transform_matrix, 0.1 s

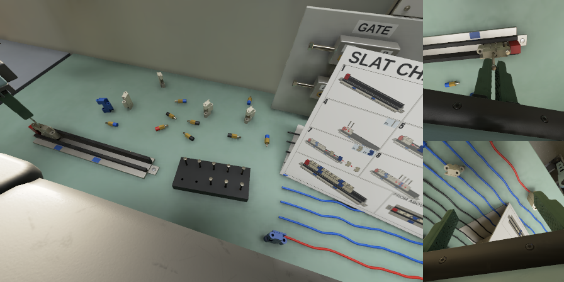R 337 -574 156, 1 1 -100, -86 51 0, 110. L 355 551 114, 0 -1 -100, 34 94 0, 7. Base. Head 17 54. Camera 189 22 436, 56 17 -81, 30 -95 0
right matrix: -0.511 -0.859 0.008 0.337 -0.859 0.511 0.009 -0.574 -0.012 -0.003 -1.000 0.156; gripper: 0.110
left matrix: -0.940 0.340 0.005 0.355 0.340 0.940 -0.005 0.551 -0.006 -0.003 -1.000 0.114; gripper: 0.007
base: 0.000 0.000 0.000
head: 0.302 0.949

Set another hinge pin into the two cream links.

left matrix: -0.940 0.340 0.004 0.356 0.340 0.940 -0.006 0.551 -0.006 -0.004 -1.000 0.109; gripper: 0.000
head: 0.301 0.947
